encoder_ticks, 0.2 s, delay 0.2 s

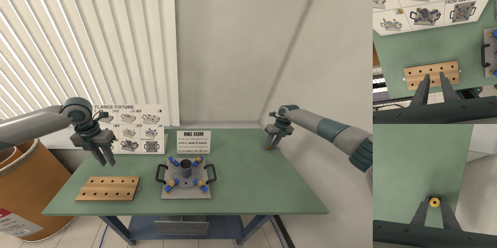R joints 80 51 -86 60 -93 83 -171, 701 -528 167, 0 0 -100, 0 -100 0, 32. L joints 84 64 -76 124 92 -98 60, 485 341 296, 0 0 -100, 0 -100 0, 29. Torso joints 707. Base. Head 0 35. Camera 144 0 748, 81 0 -58, 0 -100 0
2956,2624,1064,2729,986,2993,106,32,3001,2779,1182,3460,3096,929,2726,29,707,0,0,2048,2048,2451

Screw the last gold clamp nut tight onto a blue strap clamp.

2955,2625,1065,2731,986,2990,106,0,3001,2779,1182,3459,3096,928,2726,29,707,0,0,2048,2048,2451
